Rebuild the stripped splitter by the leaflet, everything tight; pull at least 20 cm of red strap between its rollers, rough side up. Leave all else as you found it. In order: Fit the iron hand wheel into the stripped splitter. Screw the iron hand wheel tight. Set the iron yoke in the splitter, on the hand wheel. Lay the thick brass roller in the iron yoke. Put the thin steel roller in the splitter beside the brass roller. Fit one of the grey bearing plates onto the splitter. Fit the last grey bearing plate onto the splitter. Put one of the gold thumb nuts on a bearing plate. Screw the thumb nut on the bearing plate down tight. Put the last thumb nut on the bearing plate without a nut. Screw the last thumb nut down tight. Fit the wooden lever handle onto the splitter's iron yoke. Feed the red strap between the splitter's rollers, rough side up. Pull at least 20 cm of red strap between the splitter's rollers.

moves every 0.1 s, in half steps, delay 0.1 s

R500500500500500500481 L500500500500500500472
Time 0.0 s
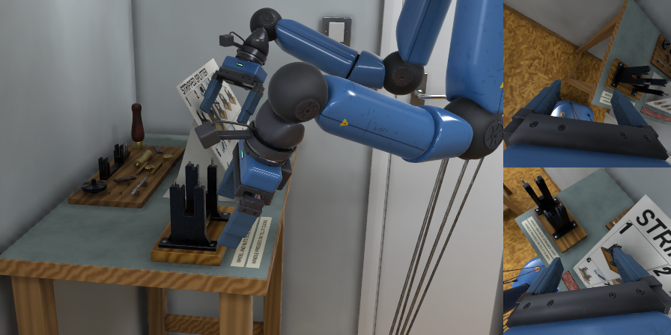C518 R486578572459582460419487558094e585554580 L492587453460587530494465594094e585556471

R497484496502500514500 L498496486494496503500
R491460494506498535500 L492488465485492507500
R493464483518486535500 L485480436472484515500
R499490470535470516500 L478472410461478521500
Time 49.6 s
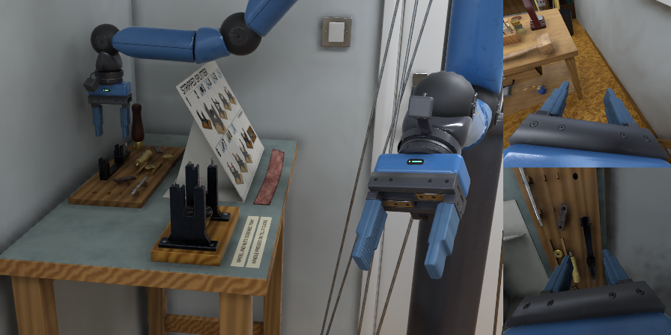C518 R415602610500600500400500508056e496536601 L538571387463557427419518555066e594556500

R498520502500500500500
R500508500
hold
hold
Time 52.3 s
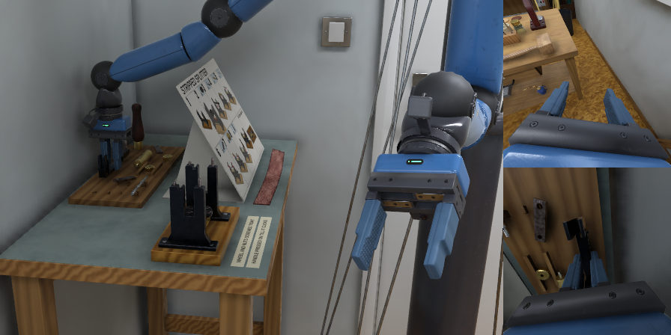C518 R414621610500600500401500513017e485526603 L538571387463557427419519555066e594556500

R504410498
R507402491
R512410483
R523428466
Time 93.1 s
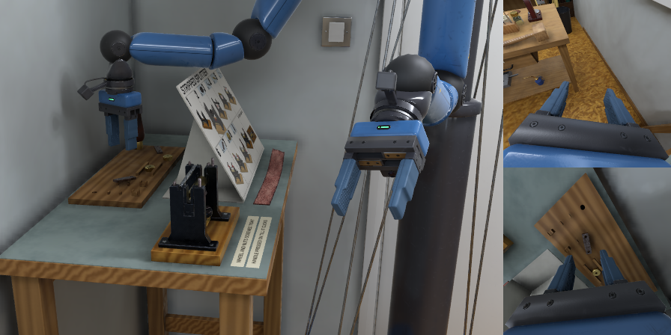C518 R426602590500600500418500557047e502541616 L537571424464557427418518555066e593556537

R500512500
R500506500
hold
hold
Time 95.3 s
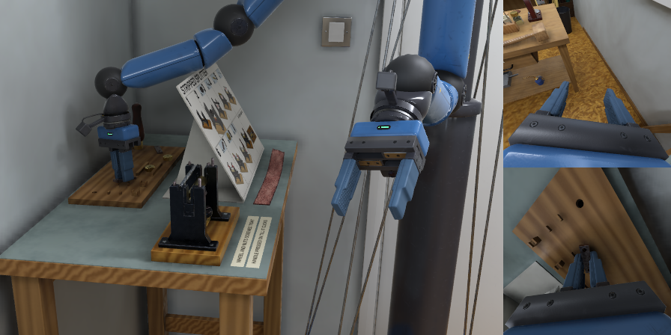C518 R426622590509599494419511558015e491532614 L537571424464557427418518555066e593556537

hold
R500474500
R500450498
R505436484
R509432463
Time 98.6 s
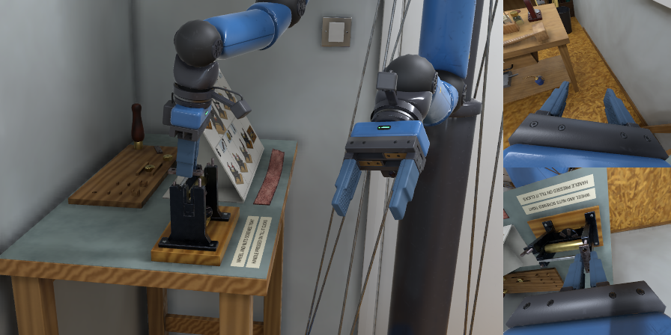C518 R473587502488599512484510402015e516518566 L537571423464557427418518555066e593556537

R500510500490498503500
R502514502488498503500
R502510500488498501500
R500506500492498501500
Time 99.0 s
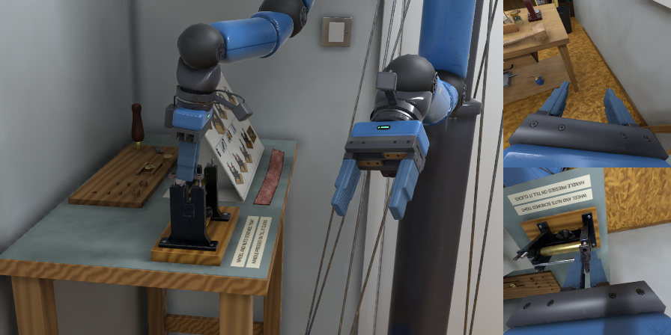C518 R473589502487599504486502401015e518523570 L537571424464557427418518555066e593556537

hold
hold
hold
R500506500
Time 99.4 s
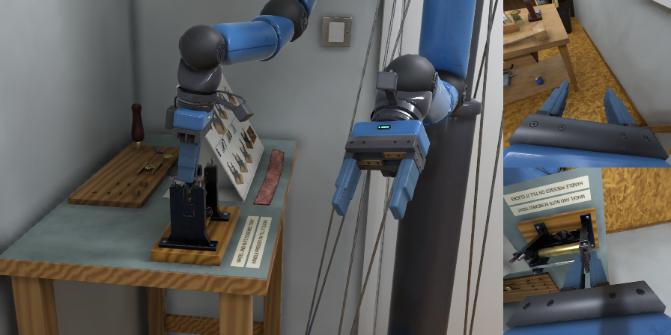C518 R473589502486599502487500401015e518525572 L537571424464557427418518555066e593556537

R500512502
R500514502
R500512500
R500508500
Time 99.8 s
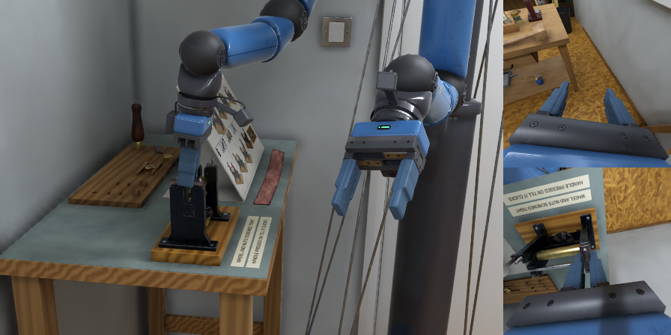C518 R473592502486599502486500401015e518525571 L537571424464557427418518555066e593556537

hold
hold
R500502500500500500510
hold
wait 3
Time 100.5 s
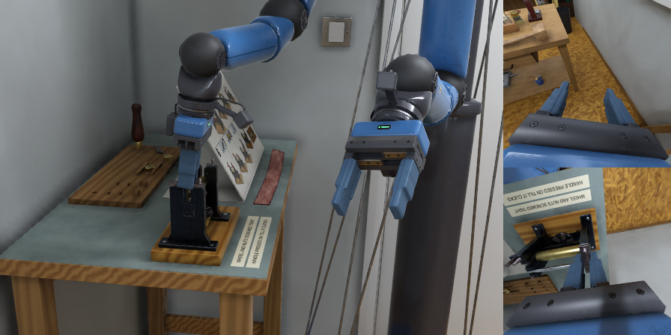C518 R473592502486599502486500401015e518525571 L537571424464557427418518555066e593556537

hold
hold
hold
R488476521500504500500
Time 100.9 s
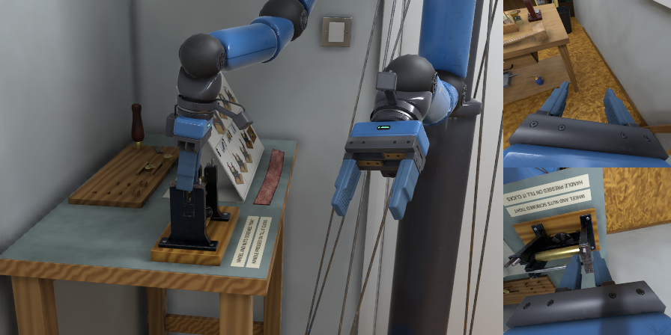C518 R473593502486599502486500401025e518525571 L537571424464557427418518555066e593556537

R474460543500510498500
R460474568498518498500
R447498585496522496500
R442510594496522496500
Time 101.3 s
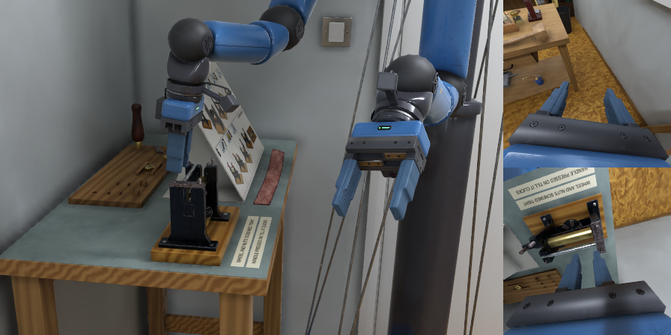C518 R466588513487599502477499403025e517530578 L537571423464557427418518555066e593556537

R442512594498524496500
R446512593498524496500
R444510591498524496500
R444510591500524496500
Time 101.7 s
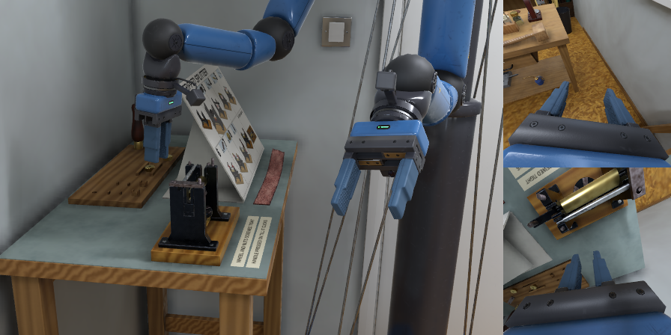C518 R454590534491600501460497409025e513537591 L537571424464557427418518555066e593556537

R444510591500522496500
R444512593498522496500
R444510593498524498500
R444510591500524498500
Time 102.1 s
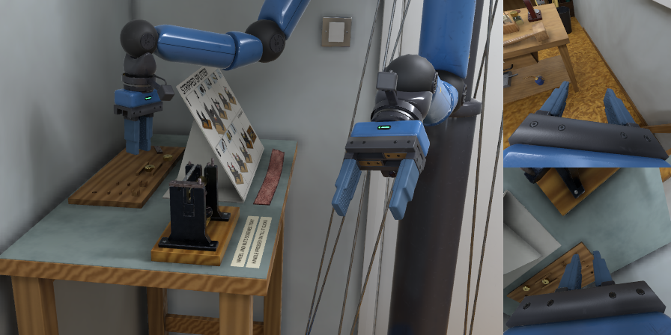C518 R441593554494600501444497417025e509540600 L537571424464557427418518555066e593556537

R444510591500524496500
R444510591498524496500
R444510591498522496500
R444510591500522496500
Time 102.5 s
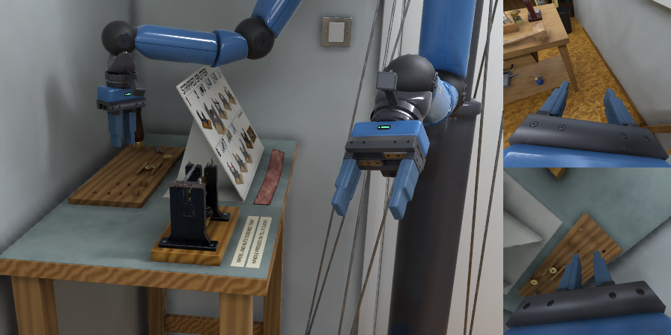C518 R428595575498600500429498429025e503539608 L537571424464557427418518555066e593556537

R448510587500522498500
R460508568500518498500
R474504545500512498500
R488500521
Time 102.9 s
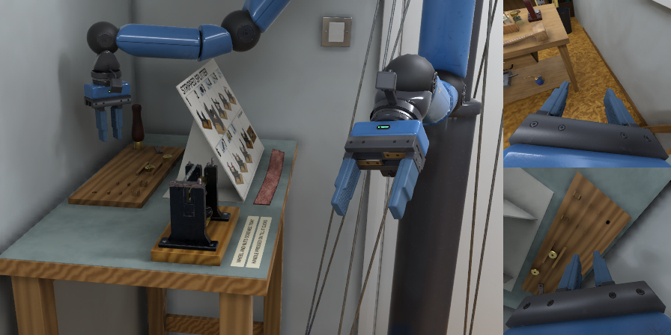C518 R418597592500600499420500440025e495536615 L537571424464557427418518555066e593556537

hold
hold
hold
R500500500
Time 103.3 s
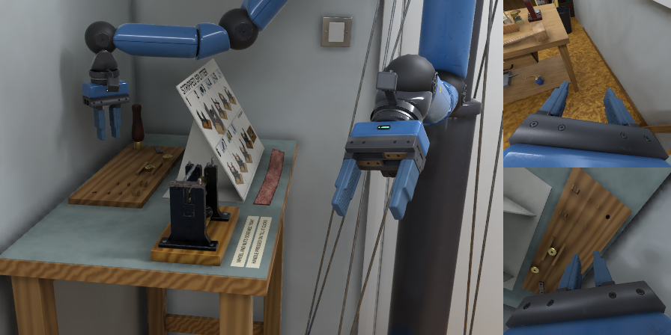C518 R417597593500600500419500441025e494535616 L537571424464557427418518555066e593556537

B499503497
B498512489
B497524479
B496534470
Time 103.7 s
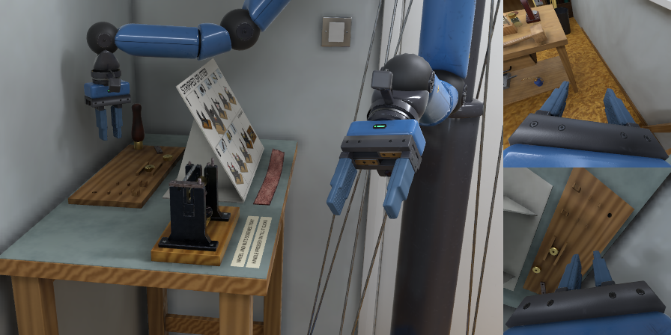C518 R418598595500600499418500443025e495535615 L535571423462557427420519557066e593556535

B495540465
B494542464
B495537467
B496528474
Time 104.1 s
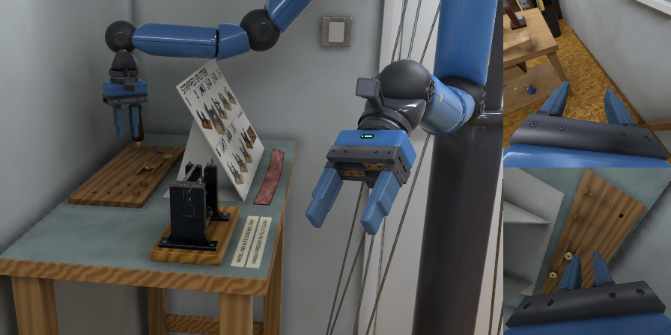C518 R429597596500600500412500452025e506535610 L527572412455558432426518565066e595556520

B498516485
hold
hold
hold
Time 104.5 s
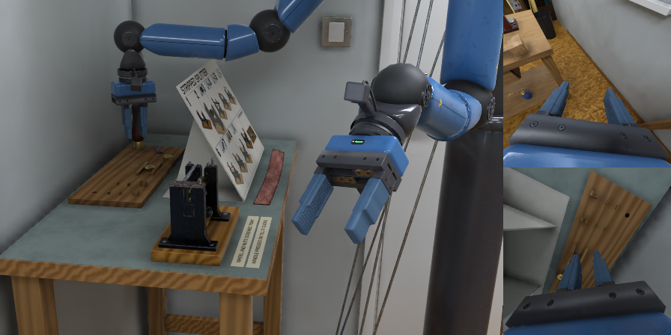C518 R432597597500600500411500455025e512535607 L522572409452558434429518568066e596556512

hold
hold
hold
hold
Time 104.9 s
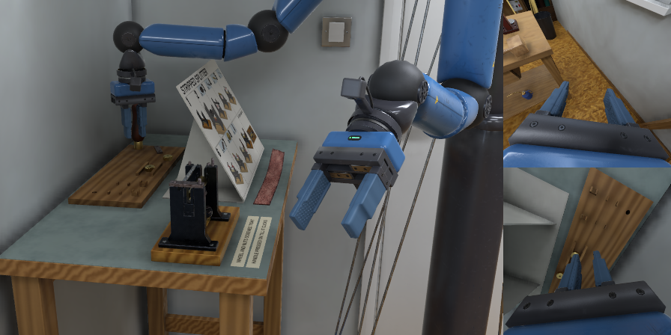C518 R432597598500600499411500455025e511535607 L522571411452557434429518568066e596556513

hold
hold
hold
R504500522500502500522
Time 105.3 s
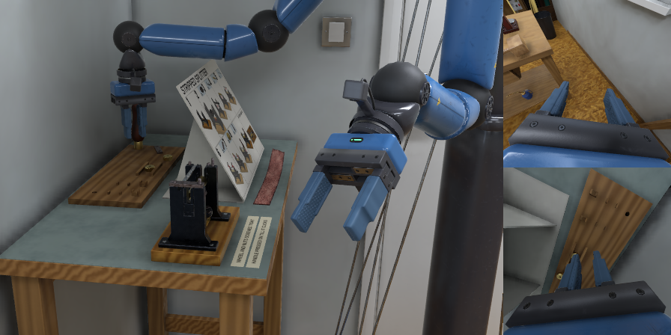C518 R432597598500600500411500455025e512535607 L522571410452557434429518568066e596556512

R505500544500504500500
R508502570500506500500
R509504591500508500500
R512506600500508500500
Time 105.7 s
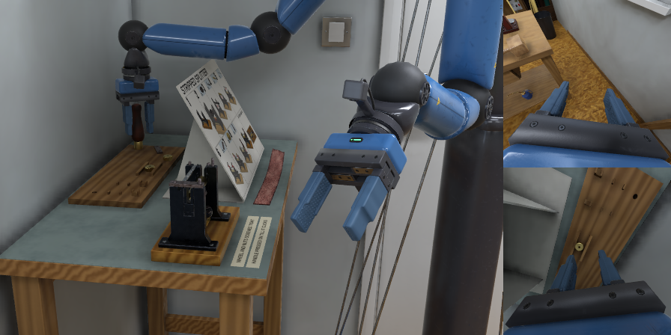C518 R433598609500600500409500459047e513536611 L522571410452557434429518568066e596556513

R513506604500508500500
R510506603500510500500
R510504601502510499500
R509506597502508499500
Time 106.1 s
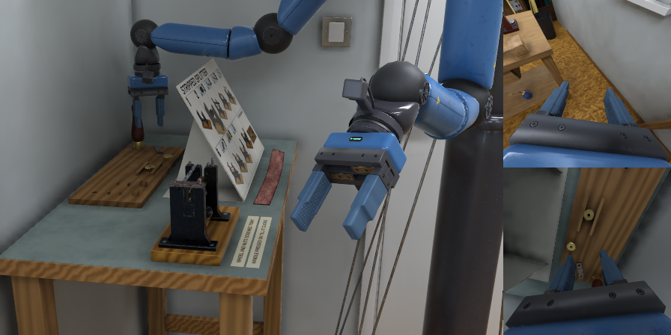C518 R436599632500600499406500465047e515538620 L522571410452557434429518568066e596556512

R509510591500508500500
R508520568500506500500
R505528544502504499500
R501524520
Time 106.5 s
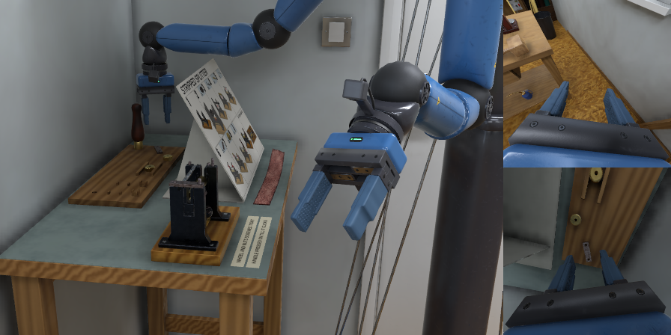C518 R438603650500600499405500470047e514536629 L522571410452557434429518568066e596556512

R499518504
R501510498
hold
R502500499
